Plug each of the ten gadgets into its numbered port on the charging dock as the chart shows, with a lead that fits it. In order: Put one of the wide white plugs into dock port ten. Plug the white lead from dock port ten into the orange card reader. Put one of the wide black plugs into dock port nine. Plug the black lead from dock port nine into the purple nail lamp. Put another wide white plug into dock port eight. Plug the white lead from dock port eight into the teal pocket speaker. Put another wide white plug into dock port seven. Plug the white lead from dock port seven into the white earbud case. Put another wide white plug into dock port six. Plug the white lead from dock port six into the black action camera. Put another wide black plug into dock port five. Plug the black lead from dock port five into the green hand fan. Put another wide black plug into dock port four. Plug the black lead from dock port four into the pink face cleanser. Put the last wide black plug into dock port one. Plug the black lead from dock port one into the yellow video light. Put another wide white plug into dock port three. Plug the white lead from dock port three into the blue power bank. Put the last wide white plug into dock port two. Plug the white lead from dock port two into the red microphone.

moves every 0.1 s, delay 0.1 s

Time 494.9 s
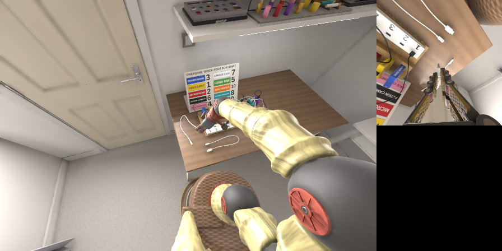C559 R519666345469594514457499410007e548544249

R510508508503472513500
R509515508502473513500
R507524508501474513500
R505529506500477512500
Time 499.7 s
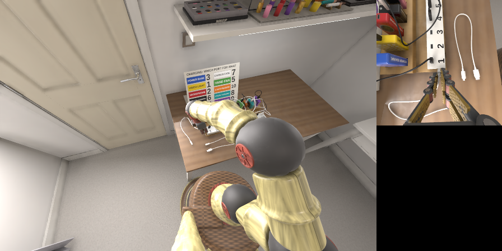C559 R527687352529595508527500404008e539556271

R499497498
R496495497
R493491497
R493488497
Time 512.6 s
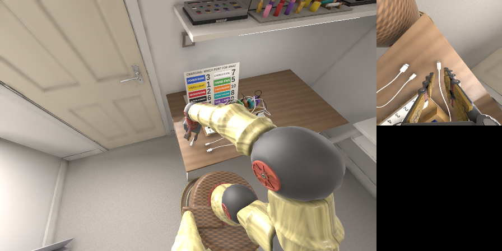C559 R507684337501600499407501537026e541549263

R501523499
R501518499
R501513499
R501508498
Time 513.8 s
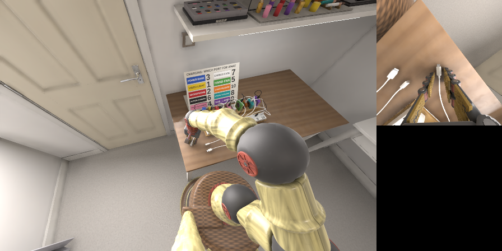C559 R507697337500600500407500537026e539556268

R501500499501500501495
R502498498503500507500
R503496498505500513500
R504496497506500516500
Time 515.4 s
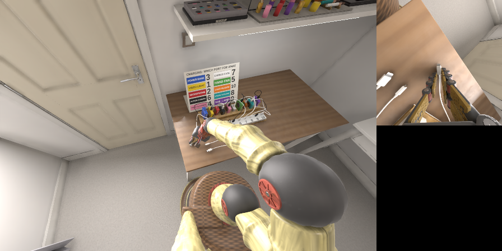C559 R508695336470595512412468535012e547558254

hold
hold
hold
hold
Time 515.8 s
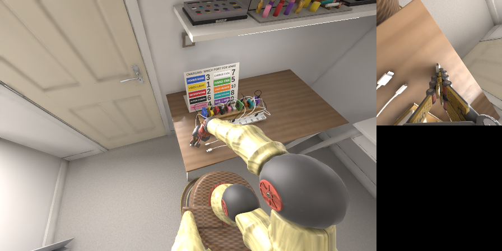C559 R508694337470595512412468535000e547558254

hold
hold
R501502498500500500515
hold
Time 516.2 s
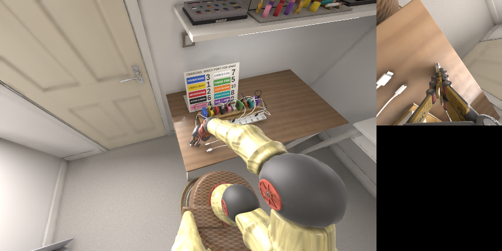C559 R508694337470595512412468535000e547558254

hold
hold
hold
hold
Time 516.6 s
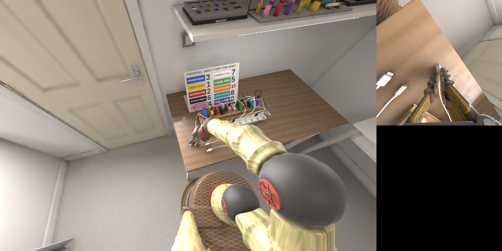C559 R508695336470595512412468535011e547558254

hold
hold
R499499499498500495500e497500507
R496501501494500485500e489497522
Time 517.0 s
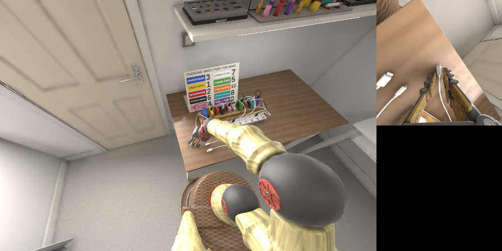C559 R508695336471595512412468535021e547558254

R494503503491499477500e481500533
R494503504492500478479e479505533
R498502501496501487500e487506518
R500499499499500496500
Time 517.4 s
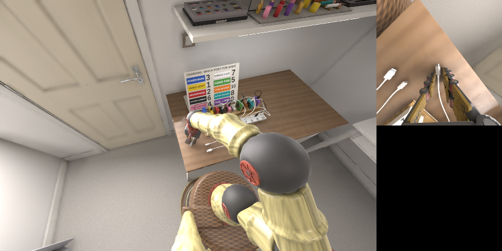C559 R506697337499600500407499537021e541559264

hold
hold
hold
hold
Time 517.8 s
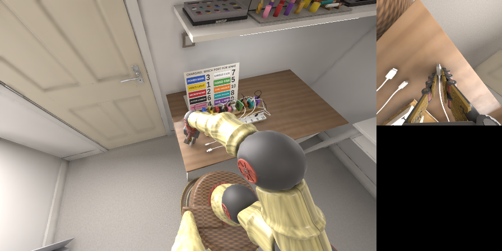C559 R506697337500600500407500537013e539559266

hold
hold
hold
hold
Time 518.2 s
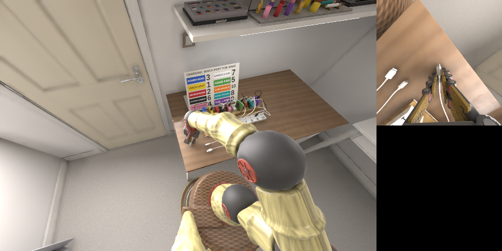C559 R506697337500600500407500537013e540559266

hold
R501498499500500500510
R501498499500500500508
hold
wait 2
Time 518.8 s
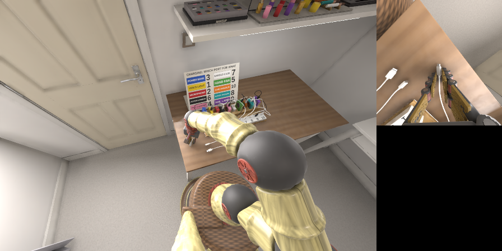C559 R506697337500600500407500537018e540559266

hold
R501498499500500498500
R502497499497500493500
R503496499495500488500
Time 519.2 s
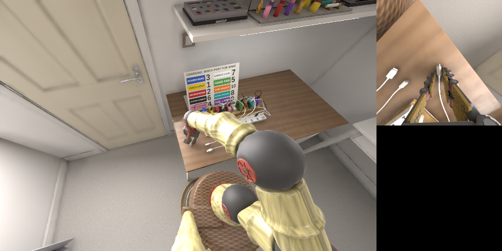C559 R506697337502600499407503537021e539559266

R501496500494500485500
R500496500495500485500
R499496500496500488500
R500497499497500492500
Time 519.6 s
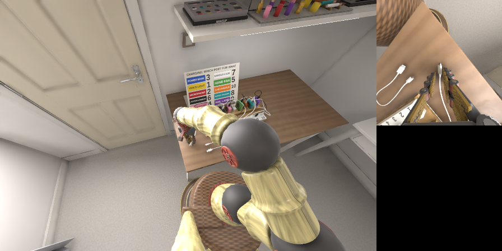C559 R506696337523597491410524536021e533561273

hold
R501498499500500499500
R501499499500500500479
R501499499
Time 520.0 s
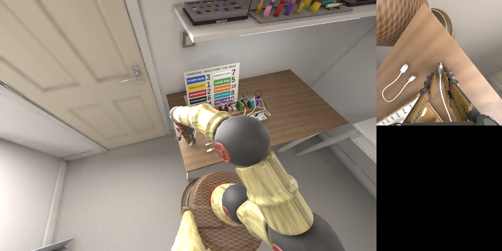C559 R506696337528595489411530535021e530562276

hold
hold
hold
hold
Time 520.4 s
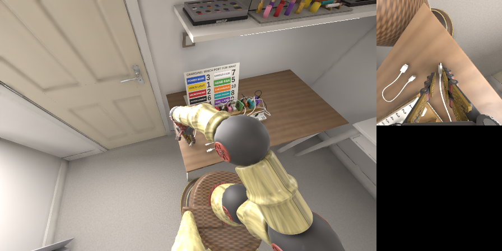C559 R506696337528595489411530535017e530562277

hold
hold
hold
hold
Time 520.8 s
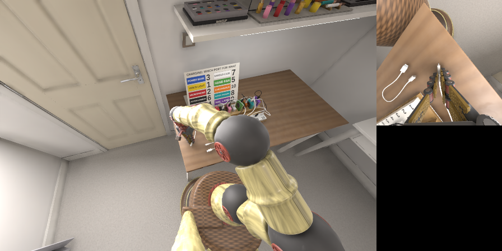C559 R506696337528595489411530535007e530562277

hold
hold
R502500499503500506500
R502501498505500512500
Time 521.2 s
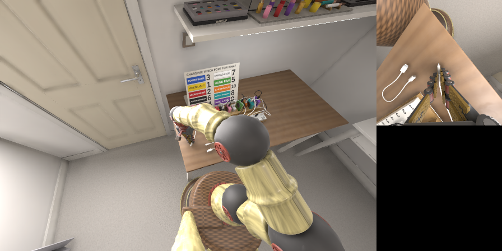C559 R506696337527596489411529535006e530562277

R503501498506500515500
R503502498505500514500
R503502498504500511500
R502502498504500509509
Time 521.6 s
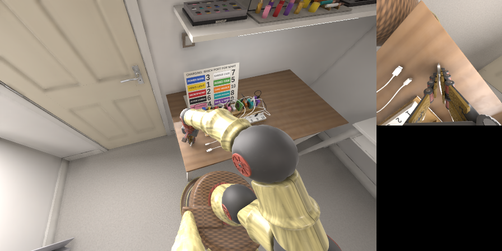C559 R507696337506600497407507537006e537559269

hold
hold
R501505499
R501507498500500501500
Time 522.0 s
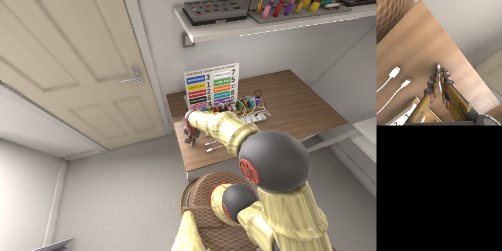C559 R507696337501600500407501537007e540558266

R501505498
R501502498500501500490
hold
R501501498500500500500
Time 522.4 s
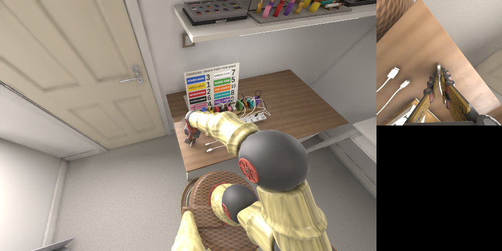C559 R507697337500600500407500537007e540558266

hold
hold
hold
hold
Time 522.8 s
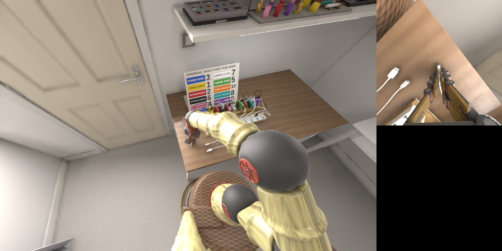C559 R507697337500600500407500537007e540558266

hold
hold
hold
R501498498
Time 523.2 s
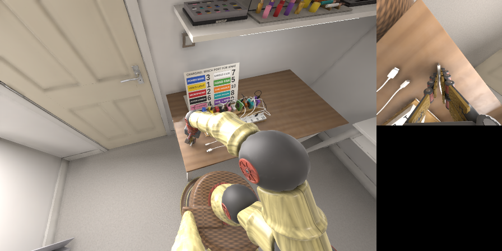C559 R507697337500600500407500537006e540558265

R501493498
R501483499500498500500
R501474500500495500500
R502469501500488500500
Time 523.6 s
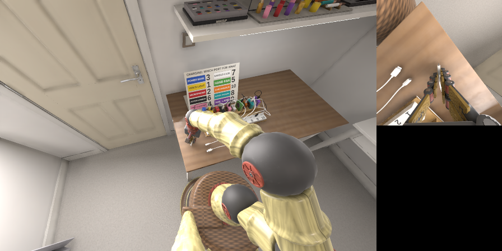C559 R507693336500600500406500535006e541557264

R503471502500481500500
R505475503499473500500
R507480504499468499500
R508484506500466499500
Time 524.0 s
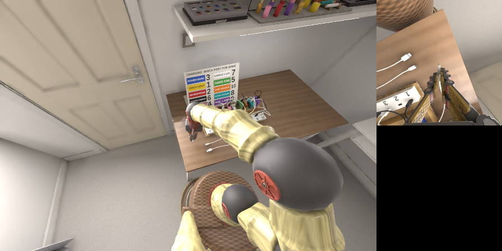C559 R509682338500600500400500504006e543553259

R510484508500466500500
R512484508500466500500
R512484509502466501500
R512484510504467502500
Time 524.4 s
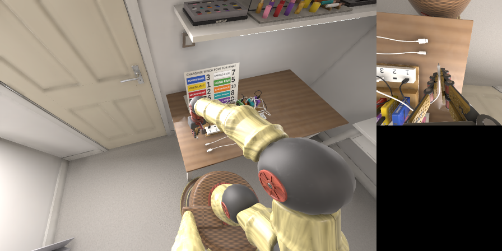C559 R513675341499600501411500455006e544551258

R513484510505468504500
R512485510507470507500
R511487509508473509500
R510489507508475511500
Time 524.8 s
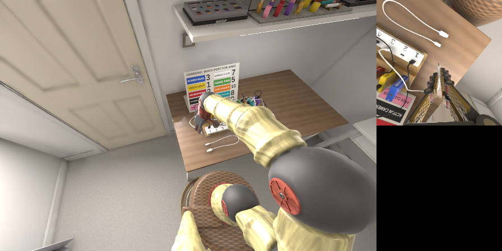C559 R517669346490599507440499420006e547549253

R508491507507475513500
R507493506506476514500
R506494505505477514500
R506496504504477515500
